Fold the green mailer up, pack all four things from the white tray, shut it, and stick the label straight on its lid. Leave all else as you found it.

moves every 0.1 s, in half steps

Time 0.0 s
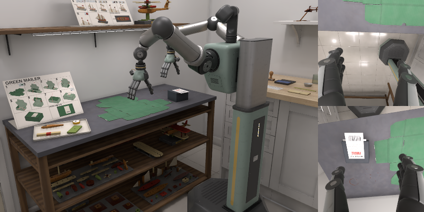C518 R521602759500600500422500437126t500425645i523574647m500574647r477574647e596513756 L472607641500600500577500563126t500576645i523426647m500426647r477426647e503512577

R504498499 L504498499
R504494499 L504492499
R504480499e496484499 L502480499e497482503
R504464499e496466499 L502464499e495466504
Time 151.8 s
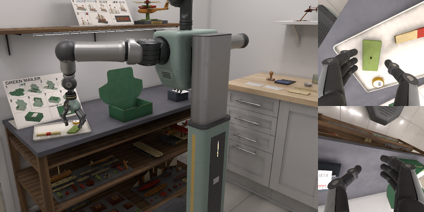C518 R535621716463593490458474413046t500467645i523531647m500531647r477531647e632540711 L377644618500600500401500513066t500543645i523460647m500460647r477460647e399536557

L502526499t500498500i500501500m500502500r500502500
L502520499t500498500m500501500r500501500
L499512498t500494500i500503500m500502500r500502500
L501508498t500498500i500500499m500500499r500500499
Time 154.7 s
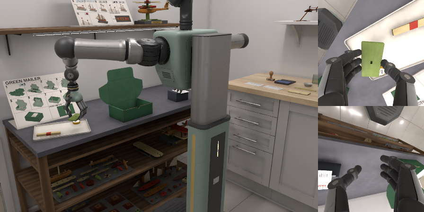C518 R535621716464593490458474413046t500467645i523531647m500531647r477531647e632540711 L381630621500600501402500520046t500533645i523470646m500470646r477470646e399530556

L577460556500540500500e499472542
L603466574500552500500
L616474582500554500500
L617480588499548498500
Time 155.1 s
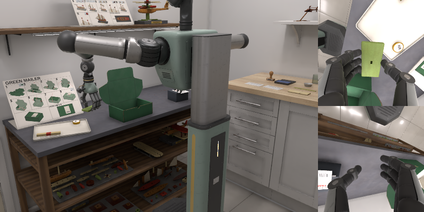C518 R535621716464593490458474413046t500467645i523531647m500531647r477531647e632540710 L401623637499600501415499553046t500533645i523470646m500470646r477470646e399525568

L611488588499534498500e511484609
L600494585500518500500e517490609
L593498582502510499500e525496605
L588500580501508498500e532500603
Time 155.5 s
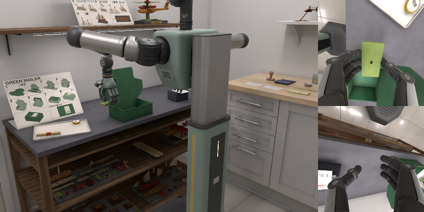C518 R535621716464593490458474413046t500467645i523531647m500531647r477531647e632540711 L424621656499600500426499568046t500533645i523470646m500470646r477470646e403523592

L584502579499508498500e538500600
L586502580502506499500e546502601
L586504580502506499500e558488600
L582506579e566490596
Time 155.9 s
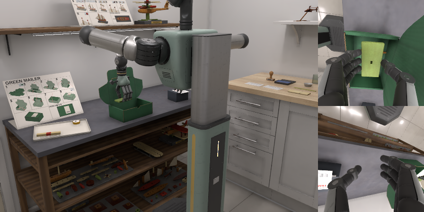C518 R535621716463593490458474413046t500467645i523531647m500531647r477531647e632540710 L443622674500600500430500571046t500533645i523470646m500470646r477470646e413521614

L578508580e565506588
L571512572502502499500
L545508544
hold
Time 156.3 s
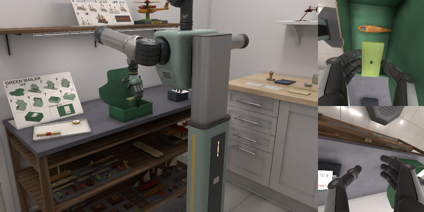C518 R535621716463593490458474413046t500467645i523531647m500531647r477531647e632540711 L457625690500600500431500572046t500533645i523470646m500470646r477470646e425523630

hold
hold
hold
hold
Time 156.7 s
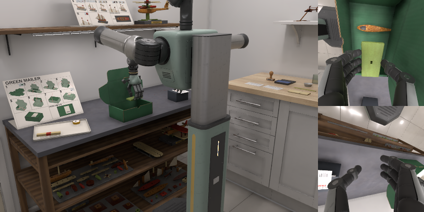C518 R535621716463593490458474413046t500467645i523531647m500531647r477531647e632540711 L457624690500600500431500572046t500533645i523470646m500470646r477470646e425523629

L505512496
L509526494
L506536492
L502540493500498500500
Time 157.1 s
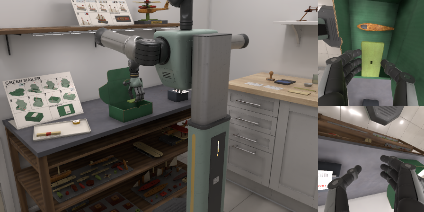C518 R535621716463593490458474413046t500467645i523531647m500531647r477531647e632540711 L458630689500600500431500572046t500533645i523470646m500470646r477470646e425527631

L501550496
L501558498
L501560498
L499556496
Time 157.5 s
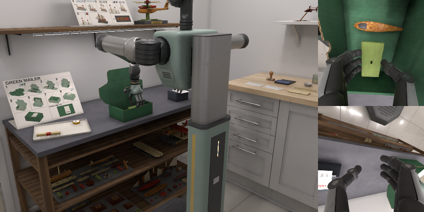C518 R535621716463593490458474413046t500467645i523531647m500531647r477531647e632540711 L458642689500600500430500572046t500533645i523470646m500470646r477470646e426535633

L499542496
L499526498
L501514498
L501508498t500493499i500504500m500504500r500504500
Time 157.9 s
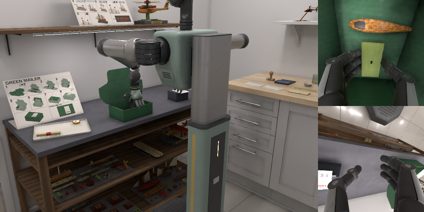C518 R535621716463593490458474413046t500467645i523531647m500531647r477531647e632540711 L458649689500600500430500572046t500533645i523470646m500470646r477470646e427539633

Lt500498500i500501500m500501500r500501500
Lt500501500i500499500m500499500r500499500
hold
Lt500501500i500499500m500499500r500499500
Li500499500m500499500r500499500
Lt500503500i500496500m500496500r500496500
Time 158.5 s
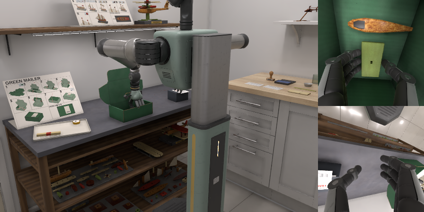C518 R535621716463593490458474413046t500467645i523531647m500531647r477531647e632540711 L458650689500600500430500572049t500535645i523468646m500468646r477469646e427540634

Lt500504500i500495500m500495500r500495500
Lt500503500i500496500
Lt500501500i500498500m500496500r500496500
hold
Lr500499500
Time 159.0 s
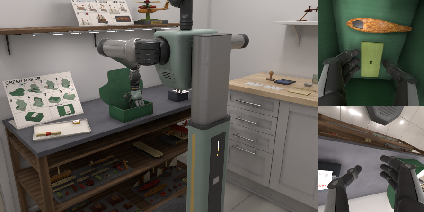C518 R535621716463593490458474413046t500467645i523531647m500531647r477531647e632540711 L458650689500600500430500572057t500538645i523465646m500464646r477464646e427540633

Lm500501500r500501500
hold
hold
hold
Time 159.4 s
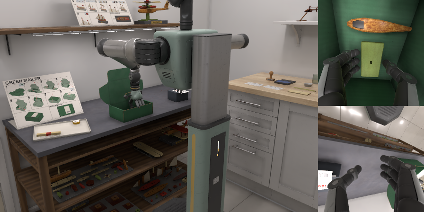C518 R535621716463593490458474413046t500467645i523531647m500531647r477531647e632540711 L458650689500600500430500572056t500538645i523464646m500464646r477464646e427540633

Lm500501500r500501500
L499498496
Lm500501500
Lr500499500
Lm500499500
hold
L499492496
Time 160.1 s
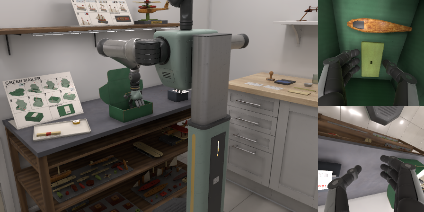C518 R535621716463593490458474413046t500467645i523531647m500531647r477531647e632540711 L458649689500600500430500572056t500538645i523464646m500464646r477464646e427540633

L499460496e499468498
Re497498503 L499426496
L498412494
L495418489
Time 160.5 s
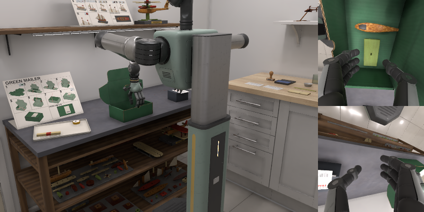C518 R535621716463593490458474413046t500467645i523531647m500531647r477531647e632540711 L458634688500600501430500572056t500538645i523464646m500464646r477464646e426530631

L481430474
L464444460498502501500t500502500i500498500m500498500r500498500
L443460443500504500500t500505500i500494500m500495500r500495500
L424476427500506500500r500495500
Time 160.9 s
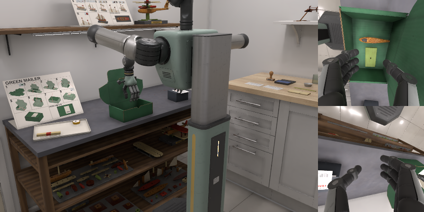C518 R535621716463593490458474413046t500467645i523531647m500531647r477531647e632540711 L448623679500600501432499573061t500540645i523462646m500461646r477461646e418521621

L408486413500508500500
L395486404500512500500t500503500
L390490399498514501500
L390492399498514501500t500501500e460490384
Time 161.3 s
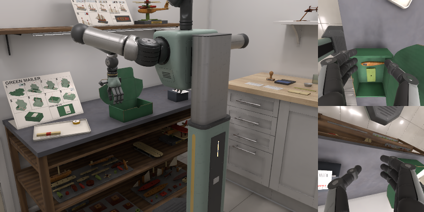C518 R535621716463593490458474413046t500467645i523531647m500531647r477531647e632540710 L425621658500600500439500579066t500543645i523459646m500459646r477459646e405519597

L396496406500512500500e473492393
L404498412500512500500e482498403
L405500416498512501500
L407502424498512501500
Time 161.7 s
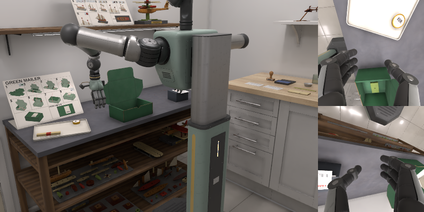C518 R535621716463593490458474413046t500467645i523531647m500531647r477531647e632540710 L404621639501600500447500585066t500543645i523459646m500459646r477459646e401518574

L405506426499514502500
L404508429501514502500
L402510431500514500500
L404512435498514501500
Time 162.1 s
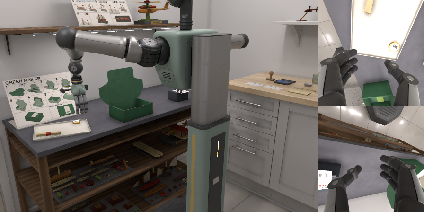C518 R535621716463593490458474413046t500467645i523531647m500531647r477531647e632540710 L382623623501600500456500590066t500543645i523459646m500459646r477459646e400522559

L402514438499514502500
L403518439501516502500
L401520440501516502500e496532493
L404522443501516502500e495532504
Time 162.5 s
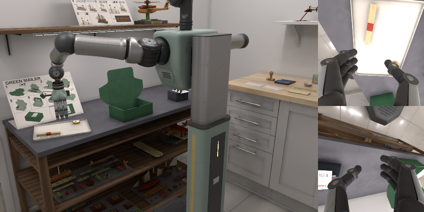C518 R535621716463593490458474413046t500467645i523531647m500531647r477531647e632540710 L361628610501600500466500594066t500543645i523459646m500459646r477459646e400526554

L404526445499516502500e493532521
L413524453499516502500e493528529
L447516471501510502500
L483502492
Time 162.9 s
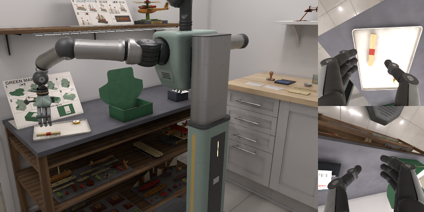C518 R534621716464593490458474413046t500467645i523531647m500531647r477531647e632540710 L345633602500600500475500597066t500543645i523459646m500459646r477459646e399532558

hold
hold
L504498499500500500500
hold
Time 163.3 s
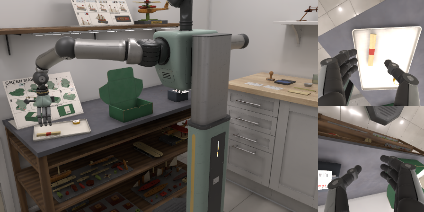C518 R535621716463593490458474413046t500467645i523531647m500531647r477531647e632540710 L346632602500600500475500597066t500543645i523459646m500459646r477459646e399532558

L502506499t500496500i500504500m500504500r500504500
L501516502t500493500i500507500m500507500r500507500
L501524502t500490500i500510500m500510500r500510500e497520513
L502528501500502500500t500488500i500512500m500512500r500511500e497524511
